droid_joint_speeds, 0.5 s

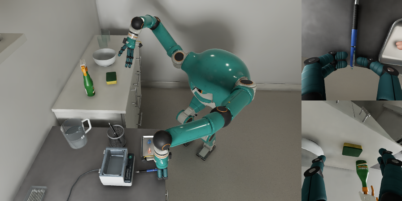R joints 94 131 -24 116 -68 87 134, 455 -422 928, 44 -12 -89, 27 96 0, 126, tips 0 -75 146, 12 74 147, -12 74 147. L joints 136 41 -86 31 -79 95 -106, 734 195 739, 0 0 -100, -58 -81 0, 19, tips 0 19 129, 12 -17 130, -12 -17 130. Torso joints 183. Camera 1052 478 1570, -49 -54 -68, -73 68 0

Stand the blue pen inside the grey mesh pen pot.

[0.00, 0.00, 0.00, 0.00, 0.00, 0.00, 0.00, 0.00, 0.000, 0.000, 0.000, 0.000, 0.000, 0.000, 0.000, 0.000, 0.000, 0.00, -0.06, 0.00, -0.11, 0.00, 0.01, -0.06, 0.94, 0.000, -0.009, 0.001, 0.000, 0.012, 0.000, 0.000, 0.013, 0.001, 0.000]
